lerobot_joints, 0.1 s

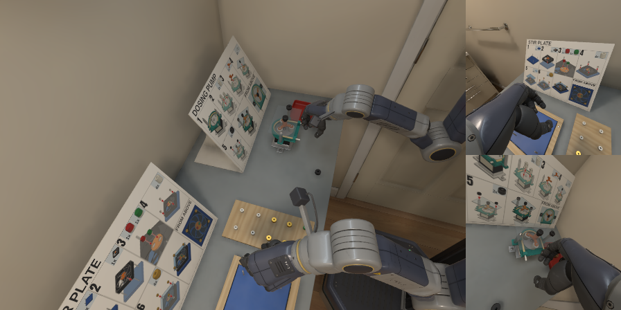R joints -17 14 -2 105 -31 -96 49, 471 -176 931, 0 0 -100, 77 -64 0, 30, tips 15 24 124, 24 69 126, 6 69 125, -10 41 66, -22 39 60. L joints 5 14 8 118 -4 -86 44, 497 284 1017, 37 -31 -88, -64 -77 0, 15, tips 15 -26 124, 15 -68 125, 6 -43 74, -10 -40 66, -21 -39 59. Torso joints 654. Base. Camera 422 451 1635, 30 -51 -81, -92 -38 -9
{"right_j1.pos": -16.5, "right_j2.pos": 14.0, "right_j3.pos": -1.7, "right_j4.pos": 104.5, "right_j5.pos": -30.6, "right_j6.pos": -96.0, "right_j7.pos": 48.6, "right_grip.pos": 31, "right_thumb_x.pos": 14.8, "right_thumb_y.pos": 24.2, "right_thumb_z.pos": 124.5, "right_index_x.pos": 23.9, "right_index_y.pos": 69.5, "right_index_z.pos": 125.6, "right_middle_x.pos": 6.1, "right_middle_y.pos": 69.2, "right_middle_z.pos": 125.4, "right_ring_x.pos": -9.8, "right_ring_y.pos": 40.6, "right_ring_z.pos": 65.9, "right_little_x.pos": -21.5, "right_little_y.pos": 38.7, "right_little_z.pos": 59.7, "left_j1.pos": 5.3, "left_j2.pos": 13.9, "left_j3.pos": 8.5, "left_j4.pos": 118.0, "left_j5.pos": -4.5, "left_j6.pos": -86.1, "left_j7.pos": 44.0, "left_grip.pos": 16, "left_thumb_x.pos": 14.7, "left_thumb_y.pos": -25.5, "left_thumb_z.pos": 124.4, "left_index_x.pos": 14.9, "left_index_y.pos": -68.3, "left_index_z.pos": 125.0, "left_middle_x.pos": 6.3, "left_middle_y.pos": -43.0, "left_middle_z.pos": 74.0, "left_ring_x.pos": -10.2, "left_ring_y.pos": -40.1, "left_ring_z.pos": 65.9, "left_little_x.pos": -21.2, "left_little_y.pos": -39.1, "left_little_z.pos": 59.3, "t1.pos": 653.9, "forward.pos": 0.0, "left.pos": 0.0, "turn_left.pos": 0.0}

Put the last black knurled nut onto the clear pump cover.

{"right_j1.pos": -15.8, "right_j2.pos": 9.3, "right_j3.pos": -2.3, "right_j4.pos": 108.2, "right_j5.pos": -26.4, "right_j6.pos": -90.7, "right_j7.pos": 41.5, "right_grip.pos": 32, "right_thumb_x.pos": 14.5, "right_thumb_y.pos": 23.6, "right_thumb_z.pos": 124.6, "right_index_x.pos": 23.8, "right_index_y.pos": 69.7, "right_index_z.pos": 125.2, "right_middle_x.pos": 6.0, "right_middle_y.pos": 69.5, "right_middle_z.pos": 125.3, "right_ring_x.pos": -9.8, "right_ring_y.pos": 40.6, "right_ring_z.pos": 66.0, "right_little_x.pos": -21.2, "right_little_y.pos": 39.2, "right_little_z.pos": 59.3, "left_j1.pos": 5.3, "left_j2.pos": 13.9, "left_j3.pos": 8.5, "left_j4.pos": 117.9, "left_j5.pos": -4.5, "left_j6.pos": -86.1, "left_j7.pos": 44.0, "left_grip.pos": 16, "left_thumb_x.pos": 14.6, "left_thumb_y.pos": -25.3, "left_thumb_z.pos": 124.4, "left_index_x.pos": 14.7, "left_index_y.pos": -67.0, "left_index_z.pos": 124.9, "left_middle_x.pos": 6.3, "left_middle_y.pos": -43.2, "left_middle_z.pos": 74.3, "left_ring_x.pos": -10.3, "left_ring_y.pos": -40.1, "left_ring_z.pos": 65.7, "left_little_x.pos": -21.6, "left_little_y.pos": -38.9, "left_little_z.pos": 59.4, "t1.pos": 653.9, "forward.pos": -0.1, "left.pos": 0.0, "turn_left.pos": 0.0}
